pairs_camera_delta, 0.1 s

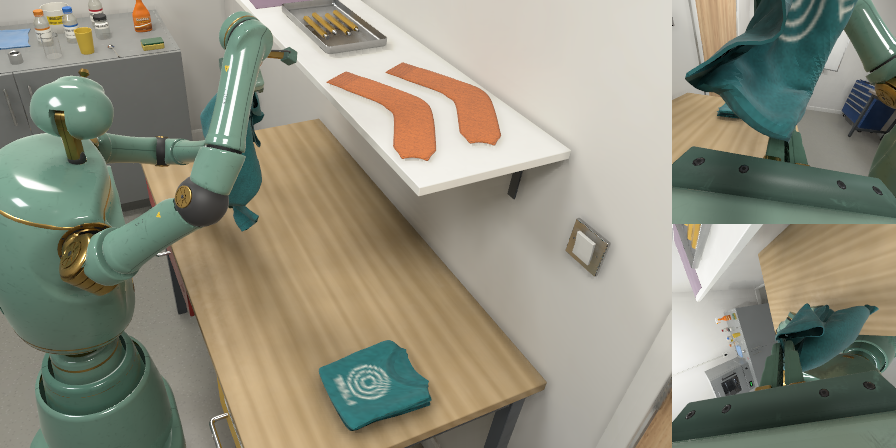R -194 -294 1238, -19 12 97, 30 95 -6, 5. L -255 -55 1471, 35 67 -66, -94 23 -26, 3. Base. Camera 1142, 3 -78 -62

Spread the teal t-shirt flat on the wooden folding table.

R: position x=+8 y=+26 z=-4 rotation rx=-0.1 ry=-0.2 rz=-0.1 grip=-5 | L: position x=-11 y=-33 z=+18 rotation rx=+6.6 ry=-2.7 rz=-2.3 grip=-3 | base forward=+0 left=+0 turn_left=+0.0
